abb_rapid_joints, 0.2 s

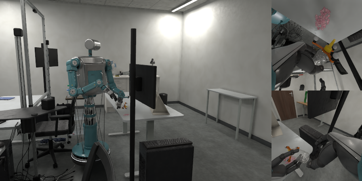R joints 17 12 -38 115 3 -76 70, 443 -23 201, 8 51 -85, 96 -27 -7, 70, tips 15 4 124, 24 89 126, 6 89 125. L joints 3 15 -22 90 70 -41 139, 458 54 128, 73 -67 14, 18 37 91, 29, tips 15 -24 124, 24 -68 125, 6 -69 125. Torso joints 403. Base. Camera 1846 -1386 626, -62 76 -17, 77 63 1
T_ROB_R: MoveAbsJ [16.6,12.0,-38.0,114.6,2.7,-76.0,70.4], vmax, fine, tool0;
T_ROB_R: g_MoveTo 69.6;
T_ROB_R: Set_thumb [14.8,4.4,124.4];
T_ROB_R: Set_index [23.5,88.9,125.6];
T_ROB_R: Set_middle [6.3,89.0,125.0];
T_ROB_L: MoveAbsJ [3.3,14.9,-22.0,89.9,69.7,-40.6,139.1], vmax, fine, tool0;
T_ROB_L: g_MoveTo 29.4;
T_ROB_L: Set_thumb [15.0,-24.2,124.3];
T_ROB_L: Set_index [23.6,-67.9,125.5];
T_ROB_L: Set_middle [6.1,-69.3,125.2];
Set_torso [403.5];
Set_base [0.0,0.0,0.0];

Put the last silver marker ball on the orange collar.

T_ROB_R: MoveAbsJ [17.1,12.1,-41.0,110.9,1.3,-72.6,74.6], vmax, fine, tool0;
T_ROB_R: g_MoveTo 69.5;
T_ROB_R: Set_thumb [14.7,5.1,124.4];
T_ROB_R: Set_index [23.5,89.1,125.6];
T_ROB_R: Set_middle [6.5,89.4,125.0];
T_ROB_L: MoveAbsJ [4.0,12.7,-19.6,82.5,80.8,-43.1,138.2], vmax, fine, tool0;
T_ROB_L: g_MoveTo 14.5;
T_ROB_L: Set_thumb [14.5,-32.6,122.5];
T_ROB_L: Set_index [23.4,-65.7,125.1];
T_ROB_L: Set_middle [6.0,-62.7,123.3];
Set_base [0.0,0.1,0.0];
